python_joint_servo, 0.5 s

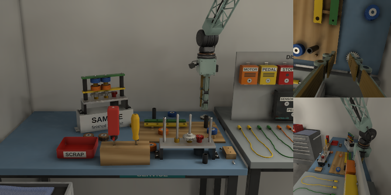R joints 11 65 74 1 42 -71, 954 -168 70, -3 2 -100, 87 -50 -3, 42. Torso joints 328. Camera -236 840 563, 84 -47 -29, -49 -87 0
arm.servo_j([0.183, 1.140, 1.293, 0.015, 0.738, -1.244])
arm.gripper.move(0.042)
torso.move(0.328)

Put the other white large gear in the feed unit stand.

arm.servo_j([0.209, 1.209, 1.181, 0.004, 0.759, -1.270])
